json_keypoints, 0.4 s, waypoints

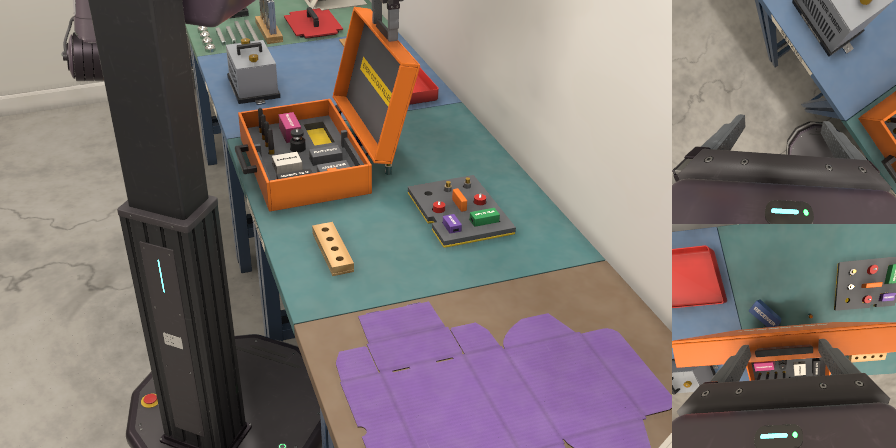R 427 -239 1115, 0 0 -100, -76 -65 0, 98. L 338 337 969, 34 0 -94, 0 -100 0, 110. Base. Camera -1229 -908 1817, 74 36 -57, 42 -91 -3
{"right": {"points": [427.3, -239.2, 1234.6, 472.4, -200.6, 1114.8, 382.6, -277.1, 1114.4]}, "left": {"points": [297.4, 336.8, 1082.3, 337.8, 271.6, 969.4, 338.1, 401.6, 969.2]}, "base": [0.0, 0.0, 0.000]}

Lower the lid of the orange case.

{"right": {"points": [427.9, -238.5, 1234.7, 461.7, -209.8, 1114.5, 393.4, -267.9, 1114.9]}, "left": {"points": [297.9, 337.5, 1082.2, 338.0, 272.0, 969.4, 338.3, 402.0, 968.9]}, "base": [0.2, 0.2, 0.000]}
